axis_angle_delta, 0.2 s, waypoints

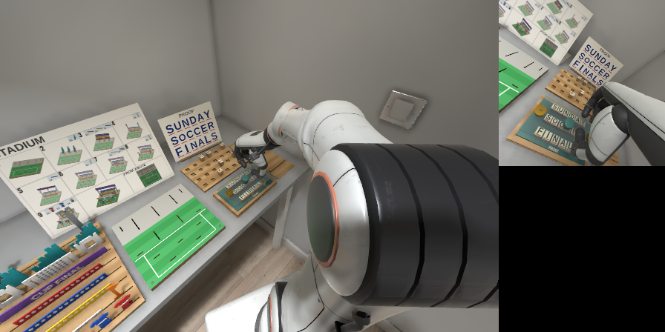R 516 -84 84, 0 0 -100, 94 33 0, 15, tips 24 41 154, 25 92 156, 9 62 105, -14 57 94, -30 56 84. Camera 16 125 637, 66 -27 -70, -38 -92 0

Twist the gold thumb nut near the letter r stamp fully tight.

position: 1.4 -2.8 -0.2; rotation: 0.00 0.00 1.00 8.5; gripper: 1.4; thumb: 0.0 0.0 0.0; index: 0.0 0.0 0.0; middle: 0.0 0.0 0.0; ring: 0.0 0.0 0.0; little: 0.0 0.0 0.0
